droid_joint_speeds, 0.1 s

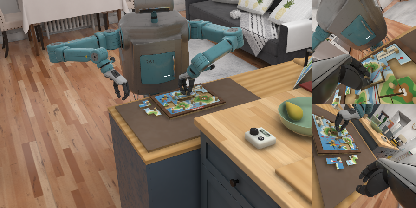R joints 105 76 -82 129 85 -59 15, 482 -245 102, 0 0 -100, 77 64 0, 18, tips 15 30 124, 24 63 125, 6 63 125. L joints 112 26 -101 87 133 -83 -94, 470 83 64, 0 0 -100, 85 52 -1, 4, tips 15 -37 124, 24 -56 126, 6 -57 125. Torso joints 152. Base. Camera 2191 -370 968, -87 15 -48, 20 98 -6

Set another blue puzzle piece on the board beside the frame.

[0.00, 0.00, 0.00, 0.00, 0.00, 0.00, 0.00, 0.81, 0.000, 0.000, 0.000, 0.000, 0.000, 0.000, 0.000, 0.000, 0.000, 0.09, 0.36, 0.06, 0.33, 0.00, -0.10, 0.05, 1.00, 0.000, 0.000, 0.000, 0.000, 0.000, 0.000, 0.000, 0.000, 0.000, 0.001, 0.000, 0.000, 0.00]
